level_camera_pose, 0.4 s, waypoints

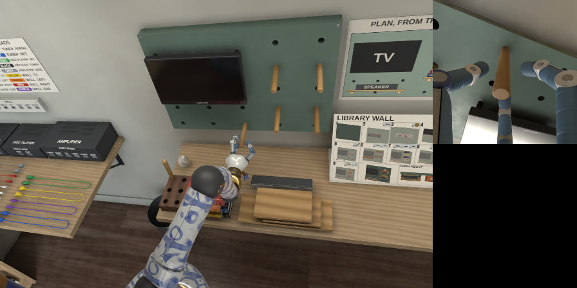R -72 987 903, 23 -3 97, -96 -16 23, 46, tips 0 -31 146, 27 16 146, -27 15 146. Base. Camera 1186, -13 73 67, 98 18 0
R482747476523497597404484523046t500500500i500500500m500500500 B500500500

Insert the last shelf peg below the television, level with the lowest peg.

R478745461523511597405481525047i500499500
